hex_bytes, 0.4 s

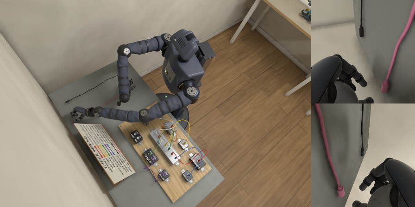R -6 1398 837, 64 56 53, -62 -4 78, 11, tips 15 29 124, 15 65 125, 6 43 74, -10 40 66, -21 39 59. L -404 1400 534, -66 56 -49, 61 1 -80, 10, tips 15 -29 124, 15 -65 126, 6 -43 74, -10 -40 66, -22 -39 60. Base. Camera 1448, 11 89 44, 99 -12 0

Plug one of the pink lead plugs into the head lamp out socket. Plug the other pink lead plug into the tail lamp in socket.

8687F28538007F7803E46800800800800800800800800800800800800800800800872804839800800800E3D800800800800800800800800800800800800800800800800800800
